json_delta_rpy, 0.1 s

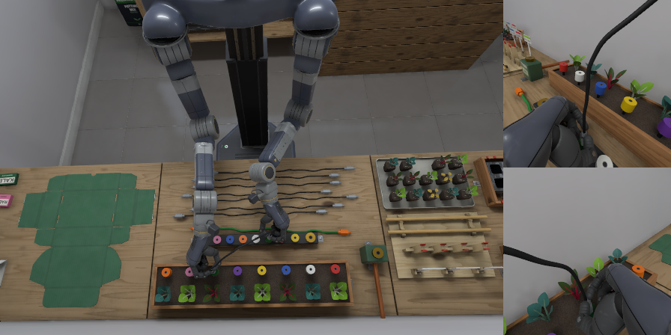R 710 -121 127, 57 43 -69, 61 -79 1, 0, tips 20 35 106, 19 54 106, 7 45 63, -10 43 56, -22 42 51. L 599 62 70, 59 -37 -72, -53 -85 0, 2, tips 17 -34 107, 18 -59 108, 6 -43 74, -10 -41 66, -21 -39 60. Base. Camera 760 57 1143, -37 -4 -93, 2 100 -5

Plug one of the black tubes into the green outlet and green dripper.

{"left": {"position": {"x": -0.6, "y": 0.2, "z": -1.3}, "grip": 0.01, "thumb": {"thumb_x": 0.1, "thumb_y": 2.4, "thumb_z": -0.9}, "index": {"index_x": 0.2, "index_y": 0.3, "index_z": -0.9}}}
